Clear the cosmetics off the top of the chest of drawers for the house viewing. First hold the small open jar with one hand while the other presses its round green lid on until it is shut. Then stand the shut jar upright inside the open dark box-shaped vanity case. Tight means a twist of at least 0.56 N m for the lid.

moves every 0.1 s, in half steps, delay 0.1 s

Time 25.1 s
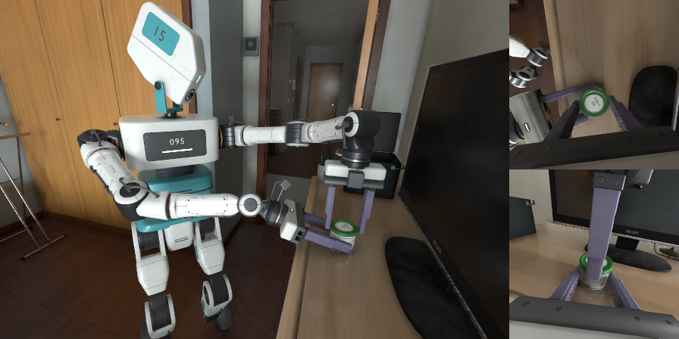C519 R563595379594532490489500401061e425573388 L561587380500600499592500461071e540538449

L502510502502596500500
L502510502502596500500
L502510502500596500500
L502508502500596500500
L502508502502594498500
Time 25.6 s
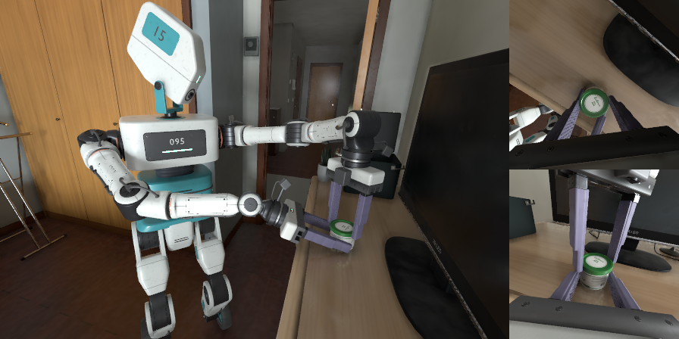C519 R563595379594532490489500401061e425573388 L561587380500600500528500404071e540538449

L502508500500590498500
L502510500500582500500
L502510500500572500500
L502510500500562500500
L502510502500554500500
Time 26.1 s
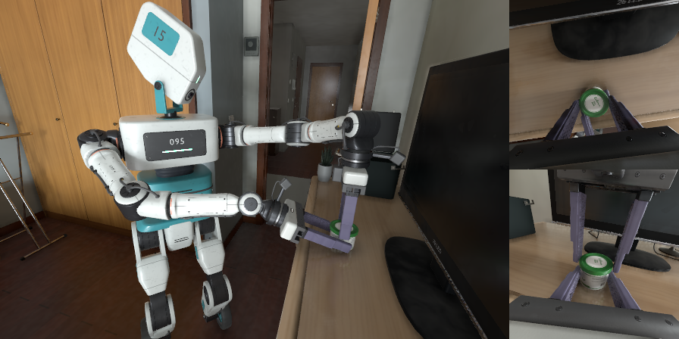C519 R563595379594532488487500401061e425573388 L561587380500600500460500408071e540538449

L500510502500548500500
L500510502500542500500
L502510502500532500500
L502512502502522500500
L502512502502516500500
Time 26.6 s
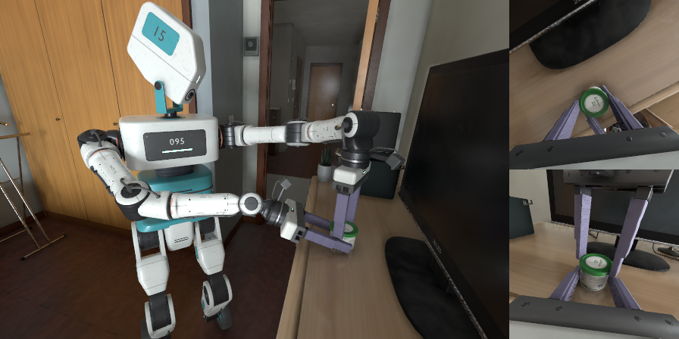C519 R564595379594532488487500401063e425573388 L561587380500600500436500423071e540538450

L502512502500512502500
L502514502502512502500
L502514502502512500500
L500514502500510500500
L500514502
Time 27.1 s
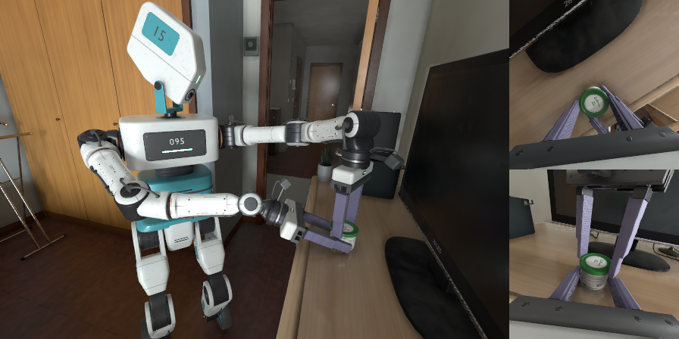C519 R563595379594532488488500401062e425573388 L561587380500600499430500428071e540538450

hold
hold
R500502502500498500534
hold
hold
hold
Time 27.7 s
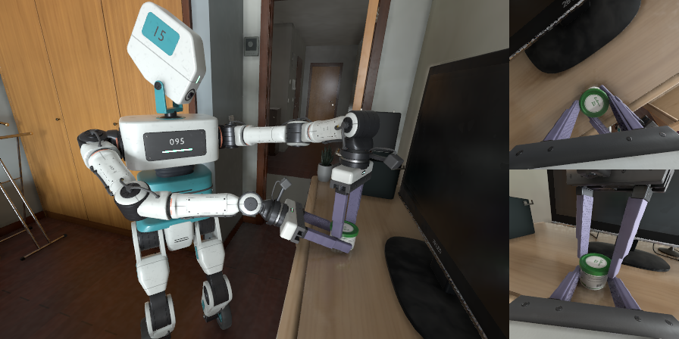C519 R563595379594532488488500401062e425573388 L561587380501600499430500429071e540538450

hold
R500502500500498502500
hold
R502502498
R494500499
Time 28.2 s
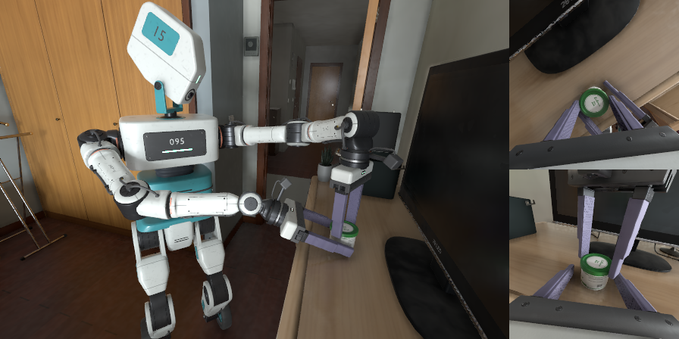C519 R563595379594533490489500401096e425572388 L561587380501600499429500429071e540538450

R476490503
R454480504501500504500 L503508503502496502500
R435472512503500514500 L506492507502484502500
R430468518503500524500 L509468514500472498500
R437468522503498530500 L514438528492462492500
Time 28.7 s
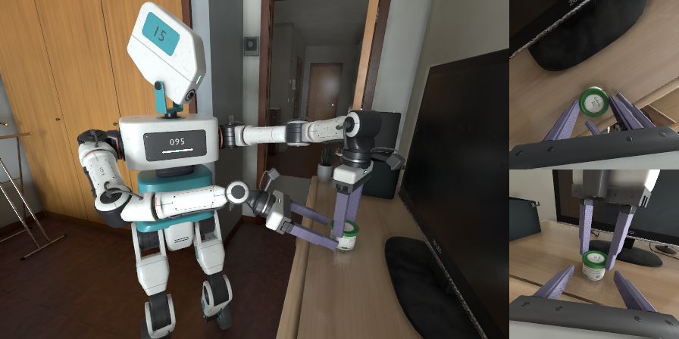C519 R552590381591539490489501401096e417574381 L562586381500600500435500424071e540538450

R450474523503498530500 L520422545484458485500
R466484520502500526500 L526420562477464479500
R478492513502500520500 L530424569474470475500
R489496507 L530426571472472474500
L530426571472474474500
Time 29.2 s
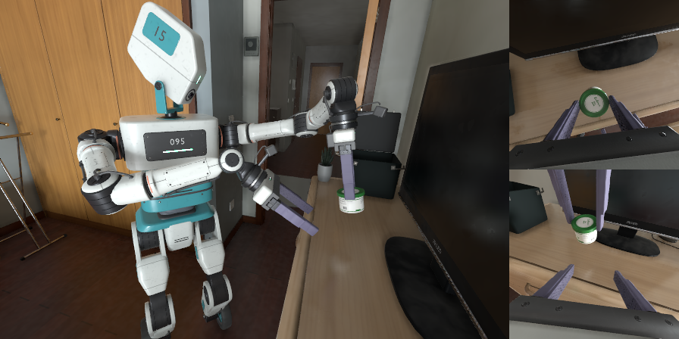C519 R542585386581558491489500401096e415561376 L569564397524595481466490407071e552533477

R500500500 L530428571470476476500
L532432571469476478500
L537440574469474480500
L544450576474476483500
L549462581483478487500
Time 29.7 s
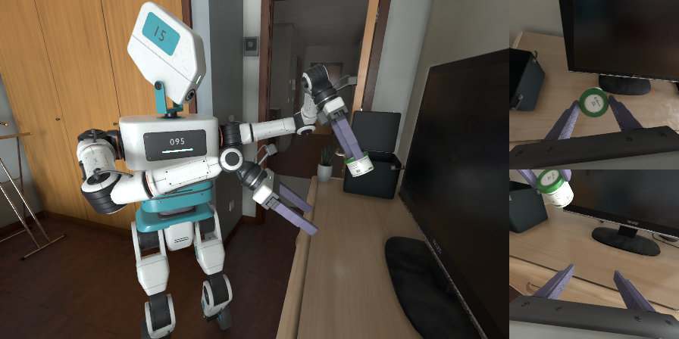C519 R542585386581559491489501401096e415561376 L579546417549580464484468407071e554536502

L554474584488478492500
L556488584495478497500
L560498583500478500500
L559504581502478502500
L560506583504478499500
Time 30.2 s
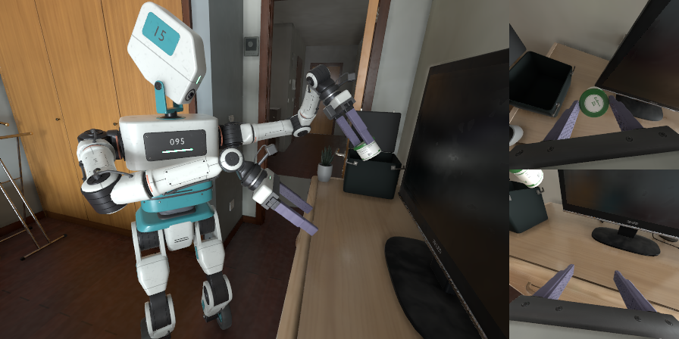C519 R542585386581559491489501401096e415561376 L593543438557577470500464407071e553540514

L560504583504480499500
L559504581504480499500
L559506581503478497500
L556506578502480498500
L545504564502484498500
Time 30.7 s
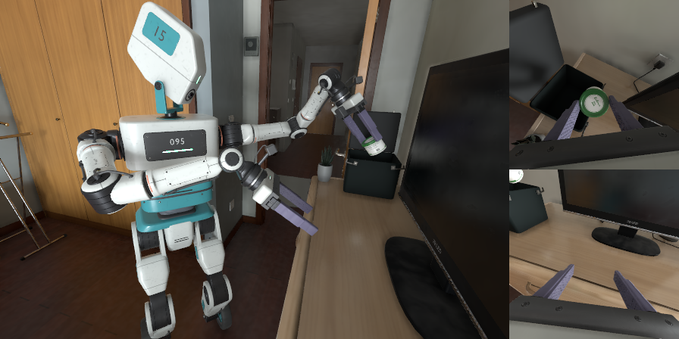C519 R542585386581559491489500401096e415561376 L611545462562577486520467408071e550545524

L532502544502488498500
L515498521
L503498505
hold
hold
hold
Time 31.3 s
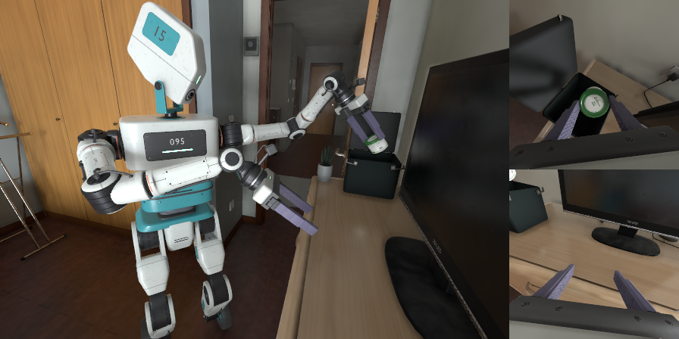C519 R542585386581559491489500401096e415561376 L616546468563577490525467409071e550545525

hold
L498498498
hold
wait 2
L500512500502500508500
L502526502504500518500
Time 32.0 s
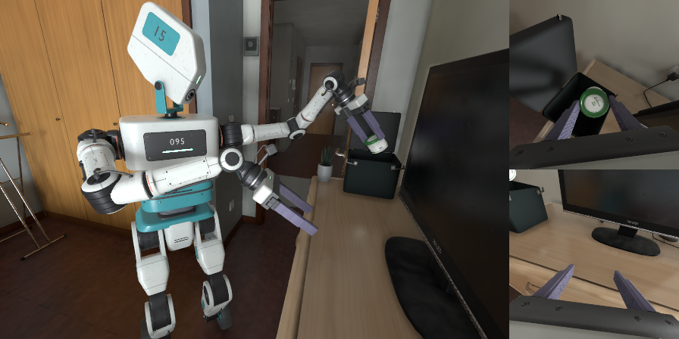C519 R542585386581558491489500401096e415561376 L616547468562578490525468409071e550545525

L506540501504500526500
L506548501505500530500
L507552503505500532500
L507554503505500532500
L508554500505500534500e508482463
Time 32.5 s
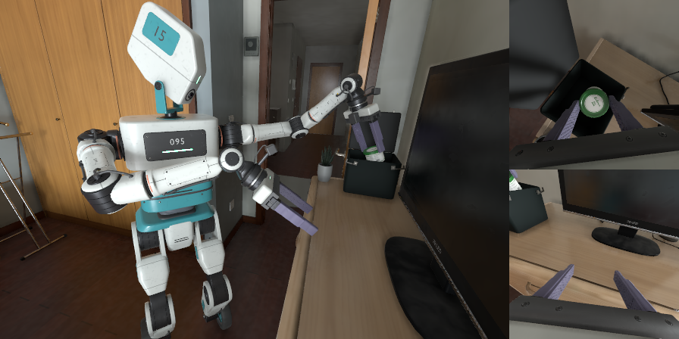C519 R542585386581559491489500401096e415561376 L617558469540592493532479408071e552543519

L508554500505500534500
L507558503505500532500
L505566503507500529500
L507566503506498525500
L506560501504498520500
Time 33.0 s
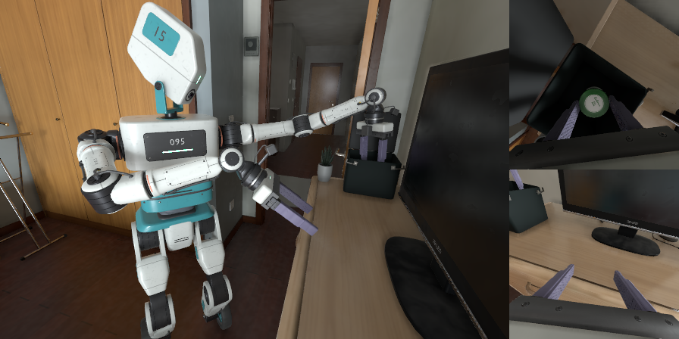C519 R542585386581559491489500401096e415561376 L619577469507600499537497407071e555540504

L504546501503500512500
L502532500
L502522500500500502500
L502514500498500502500
L500508500
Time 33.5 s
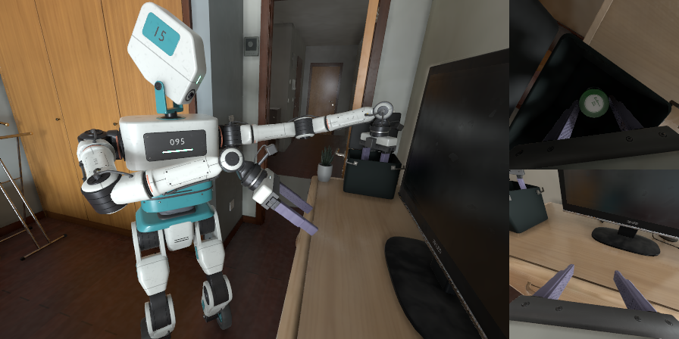C519 R542585386581558491489500401096e415561376 L620586469501600500537500407071e555541501

hold
hold
L502500500500500500500
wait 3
L500502500500500500511
hold
hold
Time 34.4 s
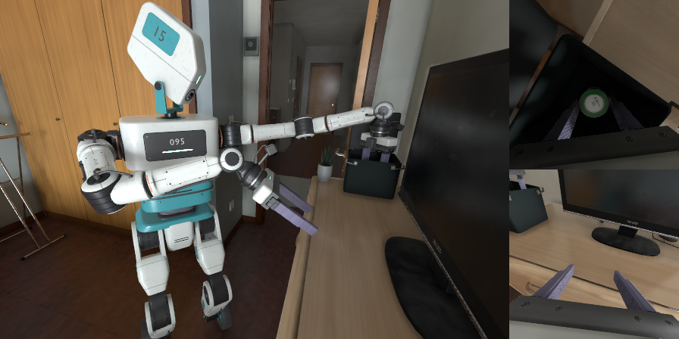C519 R541585386581558491489500401096e415561376 L620586469501600500536500407071e555541500

hold
hold
hold
L500498500
L498482500500500498500
L498460500498500492500
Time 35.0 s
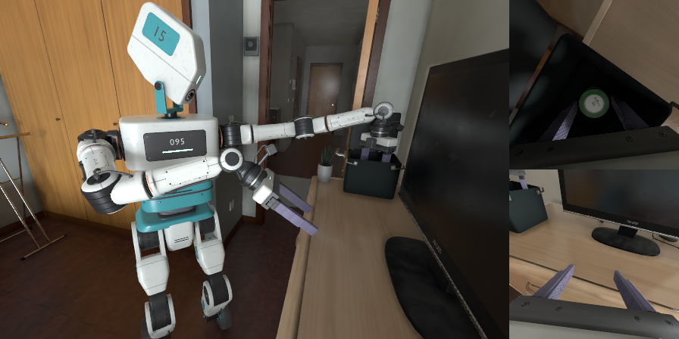C519 R542585386581559491489500401096e415561376 L620585469501600500536500407082e555541500

L496444501496500480500
L494438501495500470500
L495442503495500466500
R500500500 L496452501495500466500
L496456499495500466500
